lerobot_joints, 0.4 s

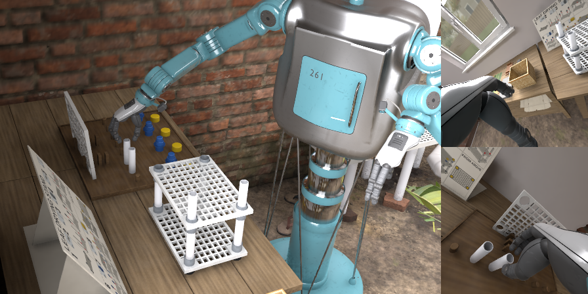R joints -11 53 6 99 23 -60 55, 391 -545 109, -1 0 -100, 74 -67 -1, 32, tips 15 23 125, 21 70 126, 4 70 125. L joints 20 43 -6 144 38 -107 38, 387 272 310, 0 0 -100, -100 0 0, 96, tips 15 12 123, 21 -106 124, 4 -106 125. Torso joints 357. Base. Camera 1481 524 1037, -71 -46 -53, -58 81 7
{"right_j1.pos": -11.3, "right_j2.pos": 52.8, "right_j3.pos": 6.0, "right_j4.pos": 99.3, "right_j5.pos": 22.8, "right_j6.pos": -60.4, "right_j7.pos": 55.4, "right_grip.pos": 34, "right_thumb_x.pos": 14.8, "right_thumb_y.pos": 22.8, "right_thumb_z.pos": 124.6, "right_index_x.pos": 21.4, "right_index_y.pos": 70.1, "right_index_z.pos": 125.8, "right_middle_x.pos": 3.9, "right_middle_y.pos": 70.4, "right_middle_z.pos": 125.3, "left_j1.pos": 20.2, "left_j2.pos": 42.6, "left_j3.pos": -6.3, "left_j4.pos": 143.7, "left_j5.pos": 37.5, "left_j6.pos": -106.8, "left_j7.pos": 38.3, "left_grip.pos": 100, "left_thumb_x.pos": 15.1, "left_thumb_y.pos": 12.0, "left_thumb_z.pos": 123.1, "left_index_x.pos": 21.2, "left_index_y.pos": -105.7, "left_index_z.pos": 124.2, "left_middle_x.pos": 4.1, "left_middle_y.pos": -106.2, "left_middle_z.pos": 125.3, "t1.pos": 356.8, "forward.pos": 0.0, "left.pos": 0.0, "turn_left.pos": 0.0}

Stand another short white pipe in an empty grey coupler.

{"right_j1.pos": -8.8, "right_j2.pos": 49.2, "right_j3.pos": 2.6, "right_j4.pos": 93.5, "right_j5.pos": 19.2, "right_j6.pos": -55.7, "right_j7.pos": 54.8, "right_grip.pos": 17, "right_thumb_x.pos": 14.9, "right_thumb_y.pos": 30.7, "right_thumb_z.pos": 124.6, "right_index_x.pos": 21.4, "right_index_y.pos": 59.3, "right_index_z.pos": 125.9, "right_middle_x.pos": 3.9, "right_middle_y.pos": 62.8, "right_middle_z.pos": 125.3, "left_j1.pos": 20.1, "left_j2.pos": 42.6, "left_j3.pos": -6.3, "left_j4.pos": 143.7, "left_j5.pos": 37.6, "left_j6.pos": -106.8, "left_j7.pos": 38.3, "left_grip.pos": 100, "left_thumb_x.pos": 15.1, "left_thumb_y.pos": 12.0, "left_thumb_z.pos": 123.1, "left_index_x.pos": 21.2, "left_index_y.pos": -105.7, "left_index_z.pos": 124.2, "left_middle_x.pos": 4.1, "left_middle_y.pos": -106.2, "left_middle_z.pos": 125.3, "t1.pos": 356.8, "forward.pos": 0.0, "left.pos": -0.1, "turn_left.pos": 0.0}
